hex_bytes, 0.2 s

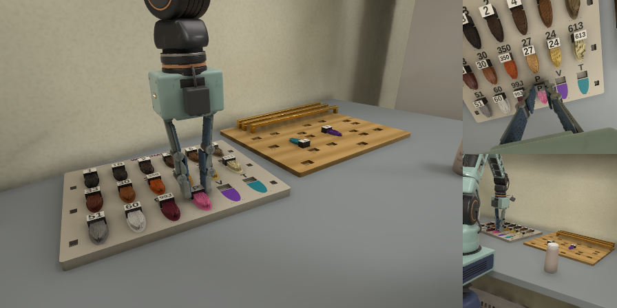R -69 233 424, 0 100 1, 89 0 45, 23. Base. Camera 275, -1 40 92, 100 4 0

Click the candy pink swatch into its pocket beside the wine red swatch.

801800813800800800FFF800800800
